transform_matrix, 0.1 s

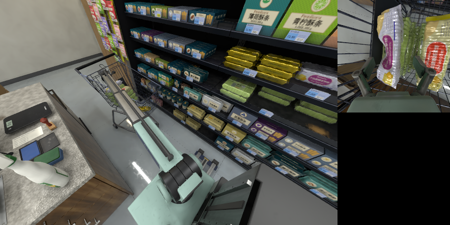R 1149 -246 752, 39 -28 -88, -89 -36 -29, 92. Base. Camera 8 112 1460, 45 -49 -74, -74 -67 0
matrix: 0.231 -0.889 0.394 1.149 -0.892 -0.355 -0.278 -0.246 0.388 -0.287 -0.876 0.752; gripper: 0.092
base: 0.000 0.000 0.000

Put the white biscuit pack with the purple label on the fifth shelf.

matrix: 0.235 -0.890 0.390 1.160 -0.892 -0.357 -0.277 -0.254 0.386 -0.283 -0.878 0.723
